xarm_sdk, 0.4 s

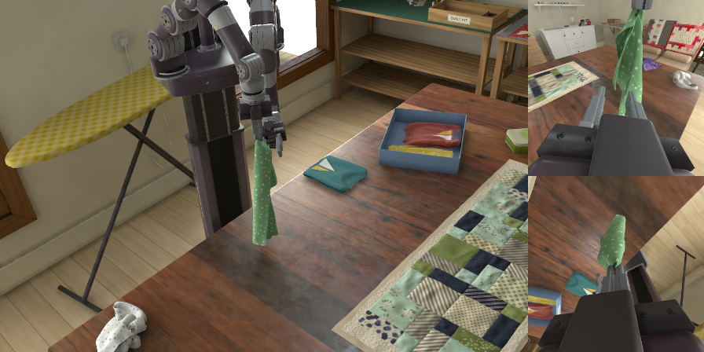R 505 -75 418, 1 0 -100, -35 -94 0, 2. L 444 -4 298, 88 -43 -22, -47 -87 -18, 37. Base. Camera 1784 -619 1214, -76 33 -56, 45 89 -9
right.set_servo_cartesian([504.8, -75.0, 417.7, -179.8, -0.4, -20.4])
right.set_gripper_position(16)
left.set_servo_cartesian([443.7, -3.8, 298.3, -140.1, -73.7, -67.1])
left.set_gripper_position(335)
base.move(0.0, 0.0, 0.0)

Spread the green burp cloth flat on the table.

right.set_servo_cartesian([504.7, -75.0, 417.8, -179.9, -0.3, -23.3])
right.set_gripper_position(0)
left.set_servo_cartesian([440.2, -8.3, 285.6, -178.9, -75.6, -23.2])
base.move(0.1, -0.1, 0.0)
